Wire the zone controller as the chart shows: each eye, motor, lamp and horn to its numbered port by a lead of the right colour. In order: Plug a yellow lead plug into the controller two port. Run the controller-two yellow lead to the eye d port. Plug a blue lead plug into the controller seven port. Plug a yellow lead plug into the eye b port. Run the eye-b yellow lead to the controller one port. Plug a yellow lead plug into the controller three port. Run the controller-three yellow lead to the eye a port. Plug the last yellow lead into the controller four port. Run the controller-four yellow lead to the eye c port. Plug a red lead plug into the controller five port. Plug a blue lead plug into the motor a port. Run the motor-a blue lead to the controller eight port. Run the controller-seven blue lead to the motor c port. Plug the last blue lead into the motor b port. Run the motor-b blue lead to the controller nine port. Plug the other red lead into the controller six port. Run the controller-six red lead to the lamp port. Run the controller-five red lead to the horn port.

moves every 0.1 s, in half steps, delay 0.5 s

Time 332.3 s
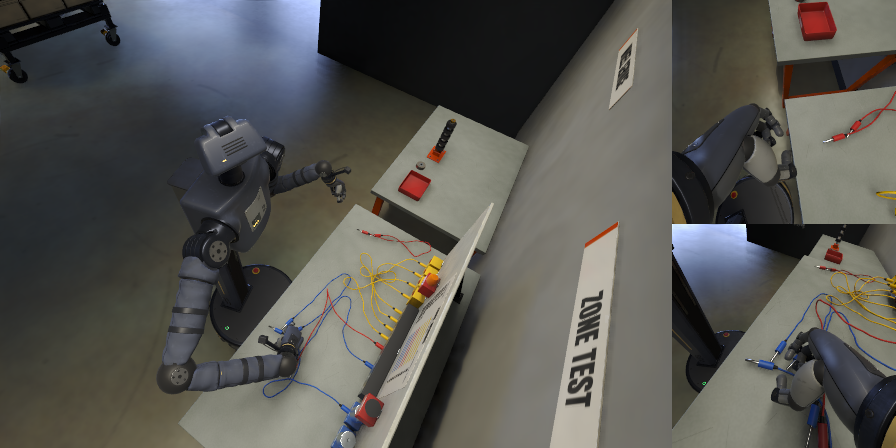C555 R478813331463591518549503587014t517526606i517568608m506544574r490540566l478539560e418734284 L537793486530579447466457417014t517473607i517433608m506456574r490460566l479461559e447790496

hold
hold
R499504504497498494500
R497508508496496487500
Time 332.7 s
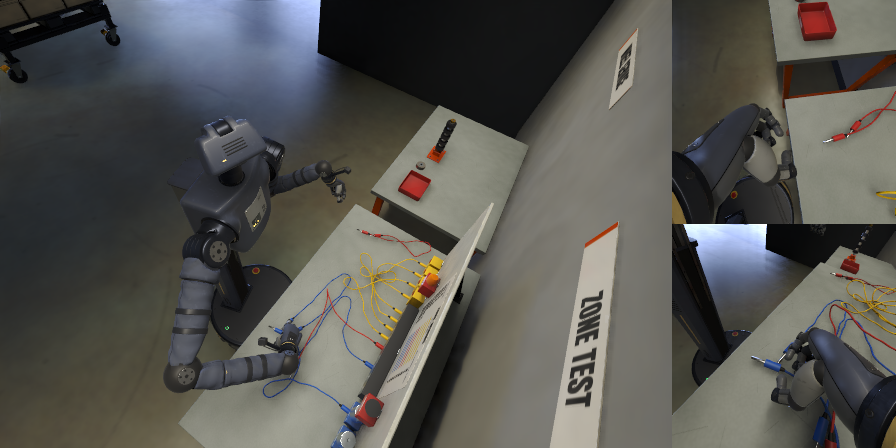C555 R477817333463591517540500591014t517526606i517568608m506544574r490540566l478539560e420738285 L537793486530579447466457417014t517473607i517433608m506456574r490460566l479461559e447790496

R493514516493492482500
R492520517490488476500
R492522520491488475500
R493522516493490476500
R494524511496494484500
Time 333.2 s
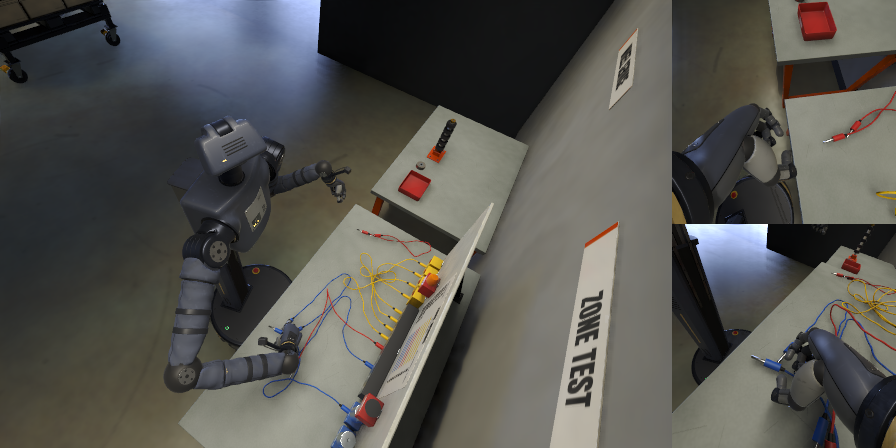C555 R477818334464592515539500592014t517526606i517568608m506544574r490540566l478539560e420738285 L537793486530579447466457417014t517473607i517433608m506456574r490460566l479461559e447790496

R497526506499496493500
R499524501
R500518500
hold
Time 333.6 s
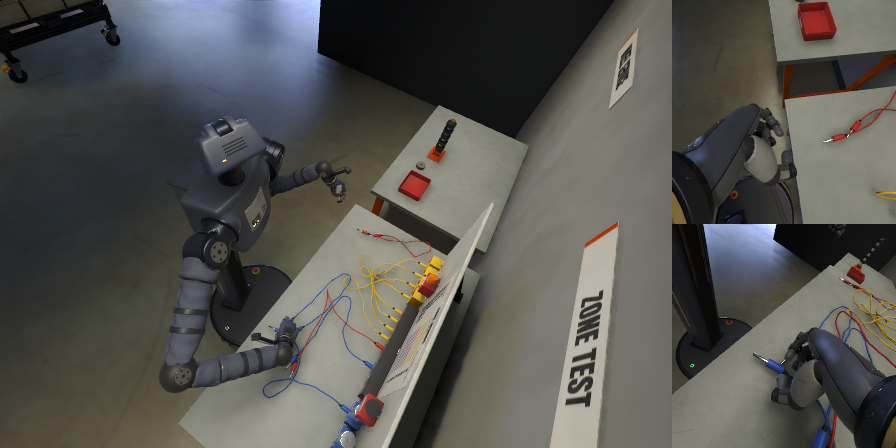C555 R476822337478597507533500595014t517526606i517568608m506544574r490540566l478539560e417738285 L537793486530579447466457417014t517473607i517433608m506456574r490460566l479461559e447790496

hold
R500500500
Rm500500501
Rt501504500i501496500
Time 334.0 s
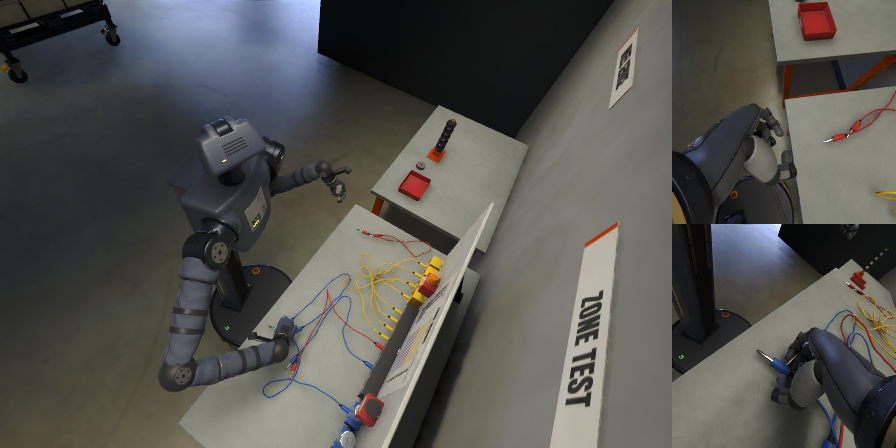C555 R475827338485599505529500596014t517526606i517568608m506544574r490540566l478539560e417739286 L537793486530579447466457417014t517473607i517433608m506456574r490460566l479461559e447790496

Rt501505500i501495500
Rt500504500i500495500
Rt500502500i500495500
Rt500501500i501495500
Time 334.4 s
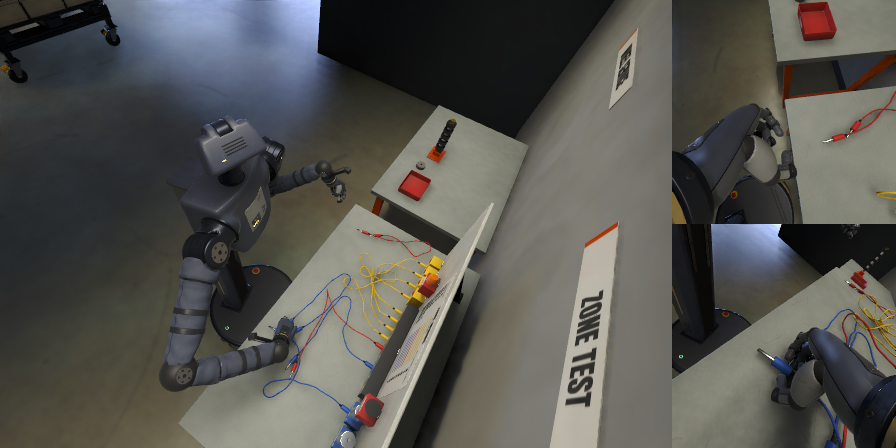C555 R475828338485599505529500596014t517526606i517568608m506544574r490540566l478539560e417740286 L537793486530579447466457417014t517473607i517433608m506456574r490460566l479461559e447790496

Rt500501500i501494500
Rt500503500i501494499
Rt500501499i500498498
Rt501506497i501495496m500500497r500500497l501501498
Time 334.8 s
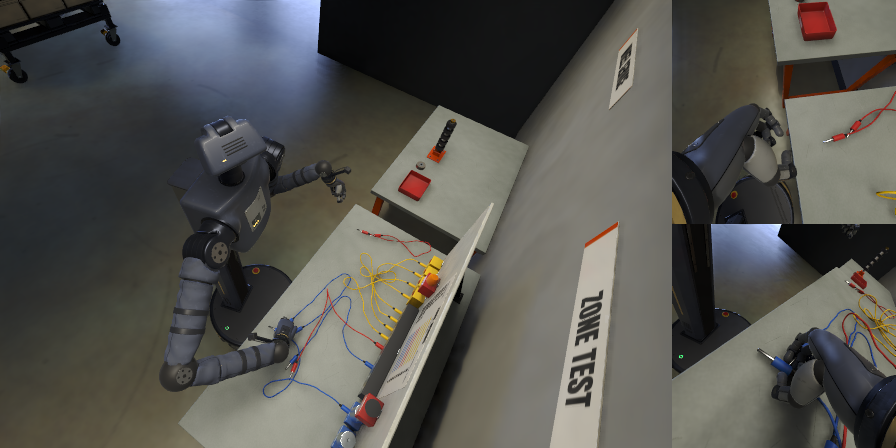C555 R475828338485599505529500596008t518530606i518564608m506543574r490540566l478539560e417740286 L537793486530579447466457417014t517473607i517433608m506456574r490460566l479461559e447790496

Rt501510495i502491494
Rt501511495i502490495m500500497r500500497l501501497
Rt501507497i501492497m500500497r500500497
Rm500500497r500500497l501500498
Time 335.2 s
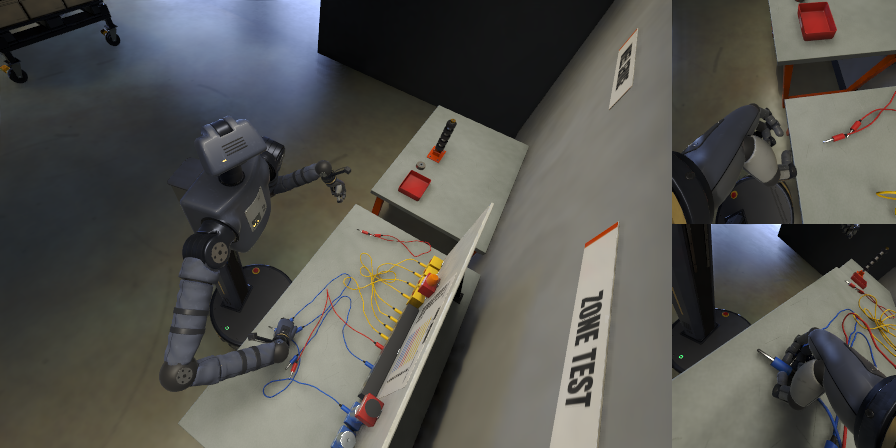C555 R475828338485599505529500596005t518531607i519559609m506543574r490540566l478539560e417740286 L537793486530579447466457417014t517473607i517433608m506456574r490460566l479461559e447790496

Rt501504498i500495498m500500497r500500497l500500498
Rt500504498m500500497r500500497l500500498
Rm500500497l500500498
Rm500500497r500501497l500501498
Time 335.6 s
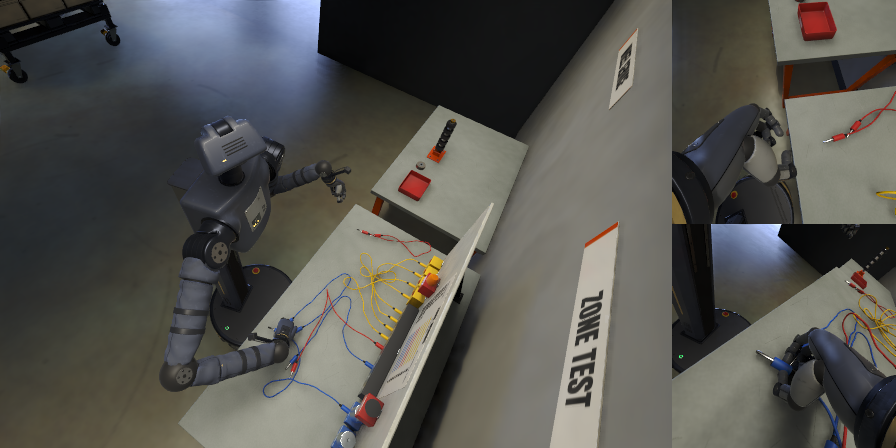C555 R475828338485599505529500596003t518533606i519558607m506544572r490540564l479540557e417740286 L537793486530579447466457417014t517473607i517433608m506456574r490460566l479461559e447790496

hold
R500492500m500501497r500501498l500501498
R500484500500502500500
R504472499499506501500
